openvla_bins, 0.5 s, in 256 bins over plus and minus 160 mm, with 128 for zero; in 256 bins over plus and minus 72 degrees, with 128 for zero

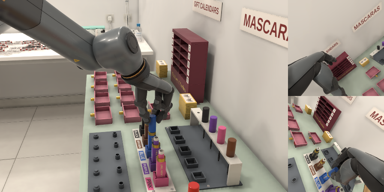R 19 52 735, -2 92 40, 81 -22 54, 10, tips 16 33 123, 25 60 125, 6 60 125, -14 42 56. L -25 -355 983, 0 92 39, -99 5 -11, 96, tips 17 13 122, 29 -106 123, 6 -107 125, -18 -107 121. Base. Camera 448, 0 -92 -39

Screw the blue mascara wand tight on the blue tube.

129 128 129 127 196 157 0 128 128 128 128 128 128 128 128 128 128 128 128 128 128 128 128 128 128 255 128 128 128 128 128 128 128 128 128 128 128 128 128 128 128
